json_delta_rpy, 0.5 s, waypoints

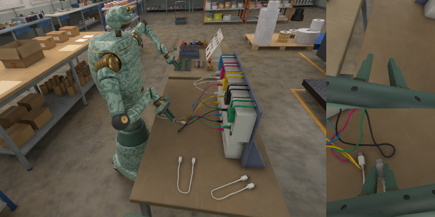R 392 -214 931, 64 -19 -75, -28 -96 1, 15. L 370 401 1019, 66 0 -75, 0 -100 -1, 32. Base. Camera 526 -1124 1674, -17 80 -58, 98 17 -5

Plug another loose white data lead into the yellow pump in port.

{"right": {"position": {"x": 66.7, "y": -39.7, "z": 167.2}, "rotation": {"roll": 0.0, "pitch": 0.1, "yaw": -0.5}, "grip": 0.00}, "left": {"position": {"x": 0.6, "y": 0.1, "z": -0.2}}, "base": {"forward": 0.0, "left": 0.1, "turn_left": 0.0}}
